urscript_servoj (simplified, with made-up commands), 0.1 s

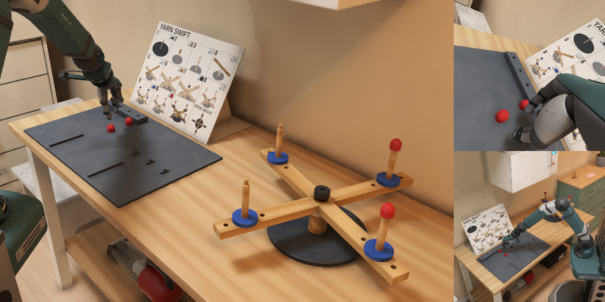R joints 8 28 108 7 0, 635 -70 82, 0 0 -100, 99 -14 0, 17, tips 15 25 124, 16 69 125, 6 44 74. Torso joints 474. Base. Camera -559 -531 655, 87 9 -49, 11 -99 1
servoj([0.1473, 0.4879, 1.8876, 0.1183, -0.0037])
rq_move(211)
set_thumb([0.015, 0.025, 0.124])
set_index([0.016, 0.069, 0.125])
set_middle([0.006, 0.044, 0.074])
set_torso([0.474])
set_base([0.000, 0.000, 0.0000])

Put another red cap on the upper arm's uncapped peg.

servoj([0.1108, 0.5361, 1.8432, 0.1151, 0.0025])
set_thumb([0.015, 0.024, 0.124])
set_index([0.015, 0.069, 0.125])
set_middle([0.006, 0.043, 0.074])
